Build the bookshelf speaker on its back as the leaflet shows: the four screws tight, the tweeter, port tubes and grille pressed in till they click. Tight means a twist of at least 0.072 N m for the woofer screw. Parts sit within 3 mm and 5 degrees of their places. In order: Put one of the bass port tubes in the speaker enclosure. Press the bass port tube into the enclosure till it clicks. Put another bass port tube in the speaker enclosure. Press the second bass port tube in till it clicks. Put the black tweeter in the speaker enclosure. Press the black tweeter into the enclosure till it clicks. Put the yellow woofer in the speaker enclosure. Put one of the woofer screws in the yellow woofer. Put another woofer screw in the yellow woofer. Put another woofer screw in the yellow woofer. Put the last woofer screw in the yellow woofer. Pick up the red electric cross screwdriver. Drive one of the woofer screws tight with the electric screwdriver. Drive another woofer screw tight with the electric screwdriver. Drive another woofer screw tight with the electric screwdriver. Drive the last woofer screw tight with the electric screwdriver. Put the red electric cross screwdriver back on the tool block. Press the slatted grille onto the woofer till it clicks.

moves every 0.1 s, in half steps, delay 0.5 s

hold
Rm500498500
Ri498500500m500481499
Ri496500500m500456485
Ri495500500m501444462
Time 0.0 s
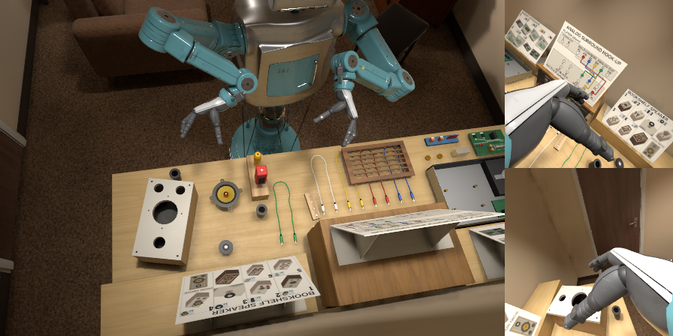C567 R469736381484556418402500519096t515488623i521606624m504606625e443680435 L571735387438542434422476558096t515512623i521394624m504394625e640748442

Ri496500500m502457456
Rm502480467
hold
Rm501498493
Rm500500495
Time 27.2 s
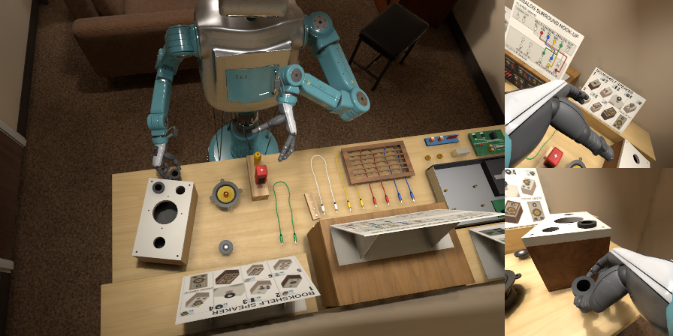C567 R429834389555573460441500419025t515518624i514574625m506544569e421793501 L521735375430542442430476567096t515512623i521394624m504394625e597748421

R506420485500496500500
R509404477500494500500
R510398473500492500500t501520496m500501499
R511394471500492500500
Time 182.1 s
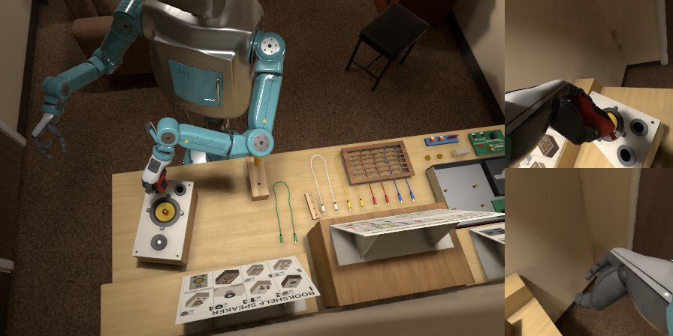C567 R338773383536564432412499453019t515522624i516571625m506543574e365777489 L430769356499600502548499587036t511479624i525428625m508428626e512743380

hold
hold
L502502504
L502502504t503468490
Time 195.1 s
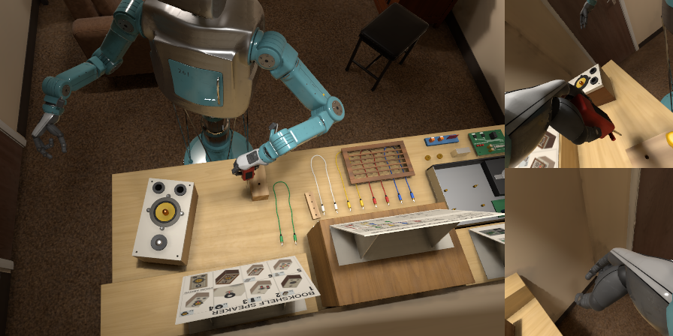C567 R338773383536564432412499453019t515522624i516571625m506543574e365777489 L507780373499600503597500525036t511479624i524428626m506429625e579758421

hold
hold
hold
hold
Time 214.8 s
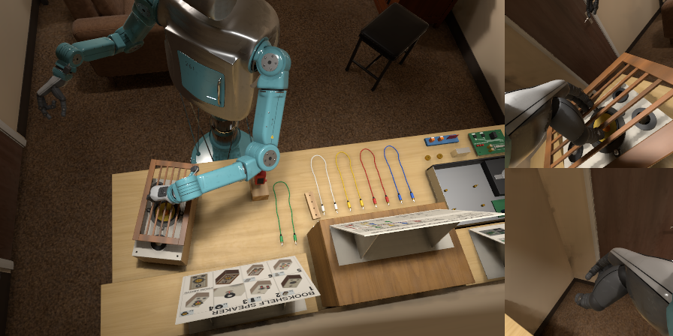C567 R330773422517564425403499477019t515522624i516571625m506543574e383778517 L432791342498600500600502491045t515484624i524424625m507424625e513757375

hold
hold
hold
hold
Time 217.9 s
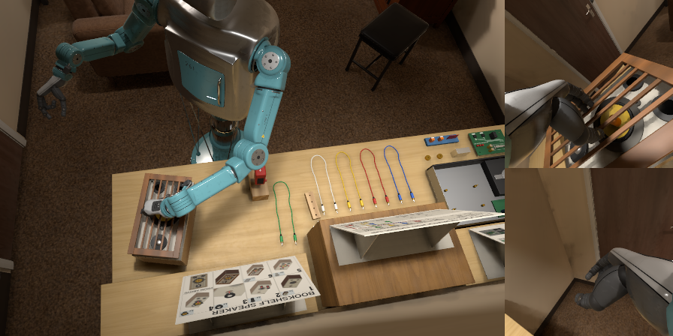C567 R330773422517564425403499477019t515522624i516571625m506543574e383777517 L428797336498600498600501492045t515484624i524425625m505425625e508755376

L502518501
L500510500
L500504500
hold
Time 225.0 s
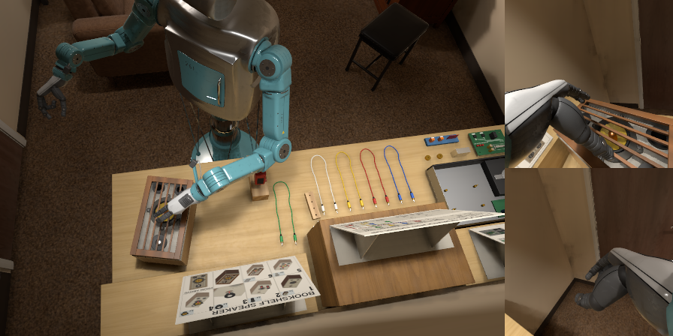C567 R330773422517564425403499477019t515522624i516571625m506543574e383777517 L439785339451586511557523579096t516512623i524397625m506394625e531777394

hold
hold
hold
hold
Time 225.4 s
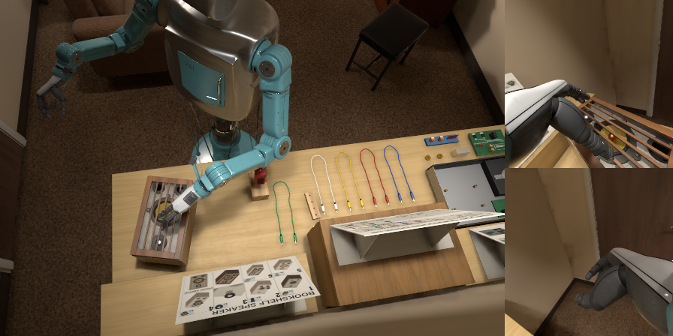C567 R330773422517564425403499477019t515522624i516571625m506543574e383777517 L440784339446584509548522585096t516512623i524397625m506394625e531778396

L506482502
L515462506e515488486
L534440514
L553430523
L573436535
L584448545
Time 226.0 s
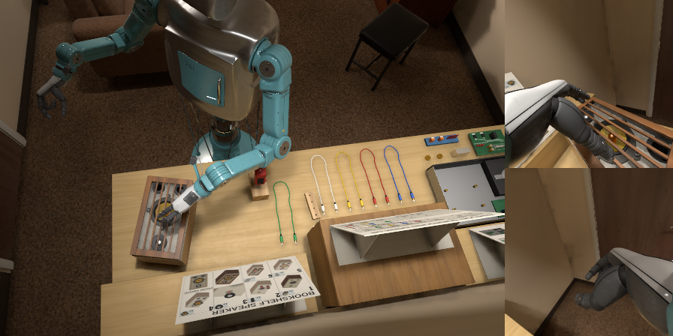C567 R330773422517564425403499477019t515522624i516571625m506543574e383777517 L441784340446583509548522585096t516512623i524397625m506394625e532778396

L587456547
L581460545
L563470535
L543480523
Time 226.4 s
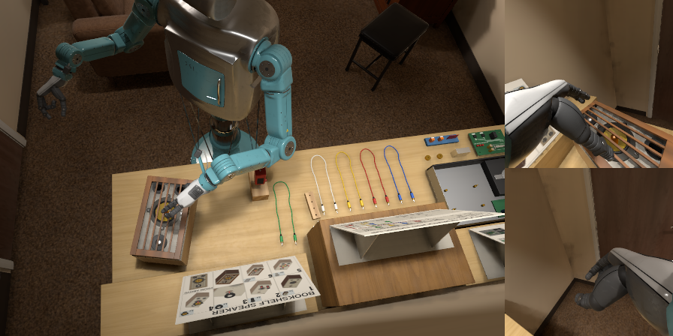C567 R330773422517564425403499477019t515522624i516571625m506543574e383777517 L449771343446583509548522585096t516512623i524397625m506394625e540775394

L521490512
hold
hold
hold
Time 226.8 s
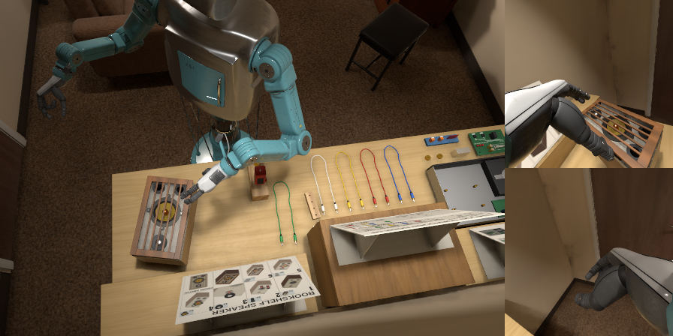C567 R330773422517564425403499477019t515522624i516571625m506543574e383777517 L466762352445583509548523585096t516512623i524397625m506394625e554773398

hold
hold
hold
hold
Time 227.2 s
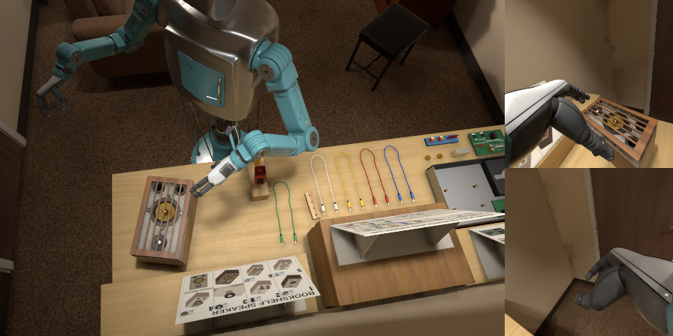C567 R330773422517564425403499477019t515522624i516571625m506543574e383777517 L470760355446583509548522585096t516512623i524397625m506394625e556772399

hold
hold
hold
hold
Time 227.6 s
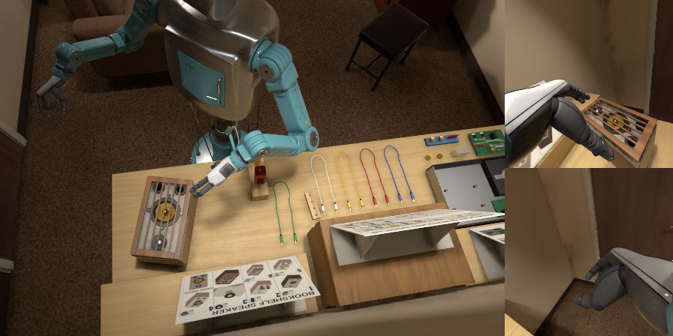C567 R330773422517564425403499477019t515522624i516571625m506543574e383777517 L470760355446583509548522585096t516512623i524397625m506394625e556772399

hold
hold
hold
hold
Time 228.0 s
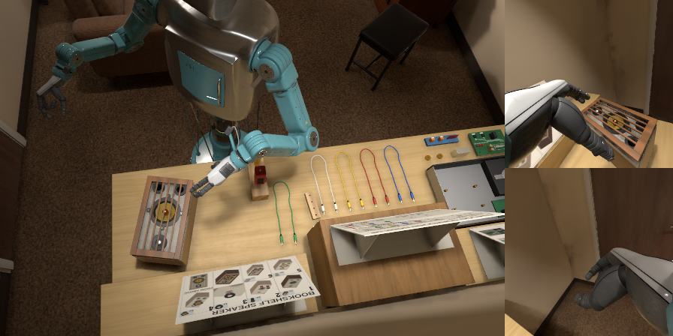C567 R330773422517564425403499477019t515522624i516571625m506543574e383777517 L470760355446583509548522585096t516512623i524397625m506394625e556772399

done
